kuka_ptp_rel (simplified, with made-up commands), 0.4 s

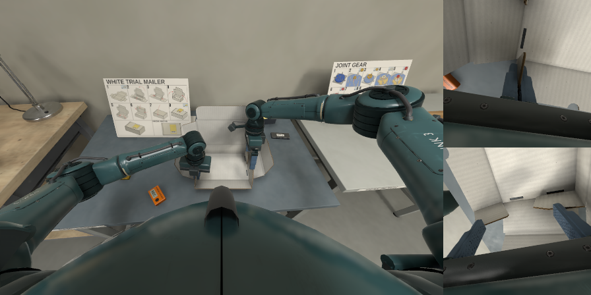R joints 86 20 -115 71 107 -74 -43, 480 -122 93, -25 0 -97, 97 -1 -25, 109. L joints 50 26 -75 95 53 -93 61, 415 105 46, -1 9 -100, -6 -99 -9, 2. Torso joints 478. Base. Head 0 50. Camera 104 0 601, 65 0 -76, 0 -100 0

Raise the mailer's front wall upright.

R: GRIP(110.0)
L: PTP_REL {A1 3.52, A2 -6.79, A3 1.41, A4 -18.32, A5 12.63, A6 -5.46, A7 -10.72}
L: GRIP(0.3)
